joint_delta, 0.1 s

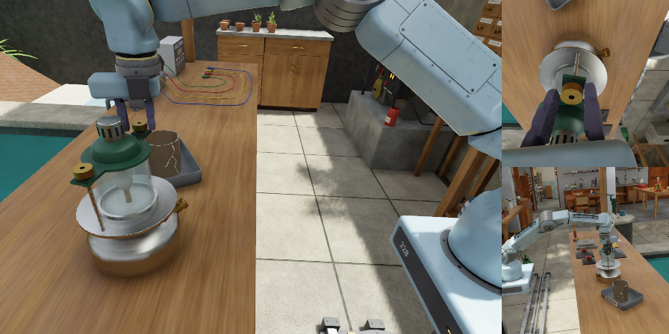R joints 31 53 45 60 -64 94 -124, 691 -130 235, 0 0 -100, -97 -23 0, 33. Torso joints 577. Base. Camera 504 343 460, -1 -84 -55, -100 -2 5

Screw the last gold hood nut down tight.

R523531578485414540307500 T501 B500500500
